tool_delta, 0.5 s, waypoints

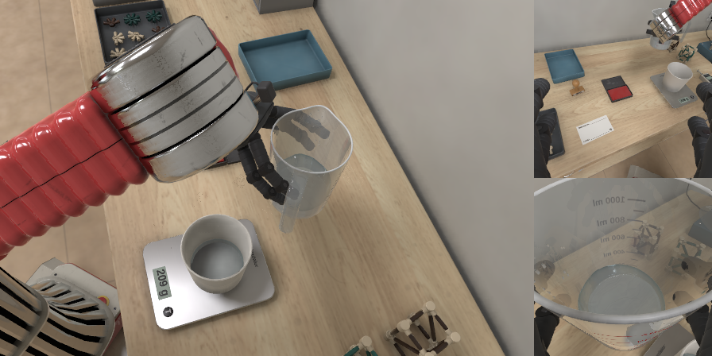R 101 587 379, 79 46 -41, -43 -7 -90, 115, tips 18 -70 147, 18 61 147, -18 58 148, -18 -61 147. L -405 410 655, 88 44 -18, -14 -12 -98, 126, tips 18 74 147, 18 -74 147, -18 -74 147, -18 74 147. Camera 830, 7 85 51, 100 -8 0

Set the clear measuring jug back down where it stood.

R449420585523499497485t500520504i500457498m499460497r499545498 L500500500500500500500
